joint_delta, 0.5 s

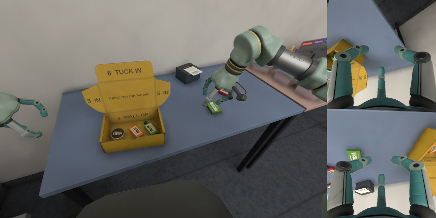R joints 87 58 -73 104 -122 106 124, 518 -288 147, 21 20 -96, 33 91 27, 54, tips 0 -35 146, 30 18 147, -30 18 147. L joints 95 67 -83 107 -116 98 99, 502 340 151, 26 -19 -95, 5 98 -18, 67, tips 0 41 147, 36 -20 147, -36 -21 147. Torso joints 262. Base. Camera 106 -16 522, 72 -14 -68, -19 -98 0

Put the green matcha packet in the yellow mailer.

R546393390165446562316501t500500500i500500500m500500500 L500500500500500500500499t500500500i500500500m500500500 B500500500
